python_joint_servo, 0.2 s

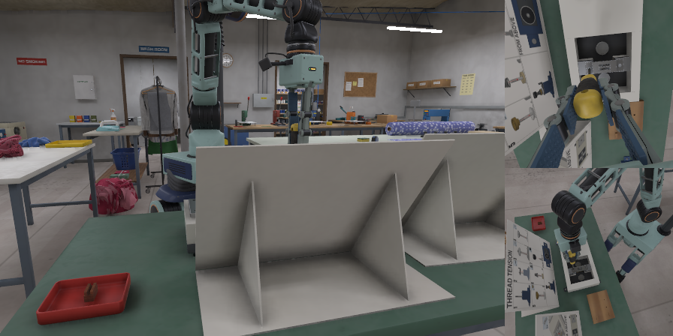R joints 38 23 38 91 -15 71 112, 514 -81 243, 0 0 -100, -94 34 -1, 30. Torso joints 359. Base. Camera 960 -654 318, -71 68 -20, 69 72 0
arm.servo_j([0.666, 0.394, 0.659, 1.594, -0.256, 1.236, 1.958])
arm.gripper.move(0.030)
torso.move(0.359)
base.move(0.000, 0.000, 0.000)

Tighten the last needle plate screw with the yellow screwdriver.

arm.servo_j([0.580, 0.374, 0.542, 1.597, -0.206, 1.234, 2.409])
arm.gripper.move(0.001)
